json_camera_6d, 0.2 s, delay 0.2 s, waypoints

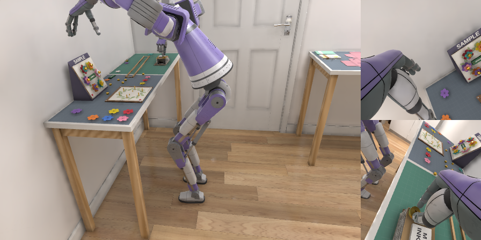R -127 -502 1902, 4 88 48, -35 46 -81, 4, tips 15 34 124, 16 61 126, 6 44 74, -10 40 66. L -411 -378 1084, 5 88 48, 98 4 -18, 96, tips 15 12 123, 21 -106 124, 4 -106 125, -13 -107 122. Base. Camera 1346, -5 -88 -48
{"right": {"position": [-0.127, -0.502, 1.902], "rotation": [0.936, 0.132, -0.326, -0.349, 0.464, -0.814], "gripper": 0.004, "thumb": [0.015, 0.034, 0.124], "index": [0.016, 0.061, 0.126], "middle": [0.006, 0.044, 0.074], "ring": [-0.010, 0.040, 0.066]}, "left": {"position": [-0.411, -0.378, 1.084], "rotation": [0.173, -0.479, 0.861, 0.984, 0.040, -0.176], "gripper": 0.096, "thumb": [0.015, 0.012, 0.123], "index": [0.021, -0.106, 0.124], "middle": [0.004, -0.106, 0.125], "ring": [-0.013, -0.107, 0.122]}, "base": [0.000, 0.000, 0.000]}

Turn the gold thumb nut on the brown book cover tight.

{"right": {"position": [-0.126, -0.501, 1.901], "rotation": [0.911, -0.239, 0.335, 0.408, 0.418, -0.812], "gripper": 0.005, "thumb": [0.015, 0.034, 0.124], "index": [0.016, 0.060, 0.126], "middle": [0.006, 0.044, 0.074], "ring": [-0.010, 0.040, 0.066]}, "left": {"position": [-0.410, -0.378, 1.084], "rotation": [0.173, -0.479, 0.861, 0.984, 0.040, -0.175], "gripper": 0.096, "thumb": [0.015, 0.012, 0.123], "index": [0.021, -0.106, 0.124], "middle": [0.004, -0.106, 0.125], "ring": [-0.013, -0.107, 0.122]}, "base": [0.000, 0.000, 0.000]}
